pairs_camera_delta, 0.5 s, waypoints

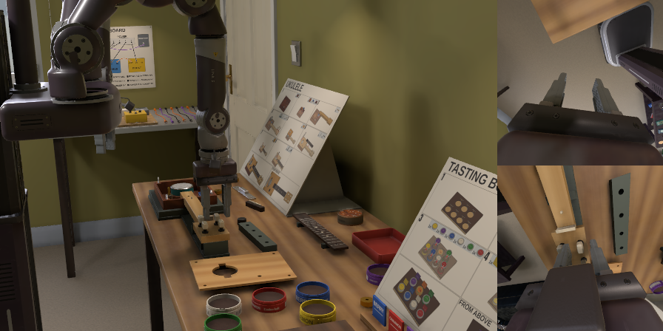R -75 109 1491, 3 97 24, 97 -9 24, 38. L -448 -56 1990, 3 97 24, -28 24 -93, 50. Base. Camera 549, -3 -97 -24

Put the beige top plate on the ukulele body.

R: position x=-10 y=-12 z=-97 rotation rx=-0.1 ry=-0.2 rz=-0.3 | L: position x=+0 y=+0 z=+0 rotation rx=+0.1 ry=+0.3 rz=-0.4 | base forward=+0 left=+0 turn_left=+0.0
